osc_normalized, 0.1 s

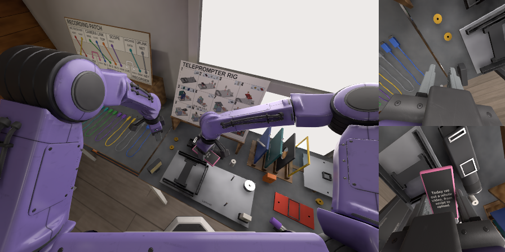R 428 -77 951, 0 0 -100, 73 -69 0, 57. L 520 159 957, -1 1 -100, -91 -43 0, 29. Base. Head 0 52. Camera 126 0 1530, 62 0 -78, 0 -100 0

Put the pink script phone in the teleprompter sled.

[-0.020, 0.055, -0.034, -0.002, -0.001, -0.186, 0.00, 0.000, 0.000, 0.000, 0.000, 0.000, 0.000, 0.39, 0.000, 0.000, 0.000, 0.000, 0.000]
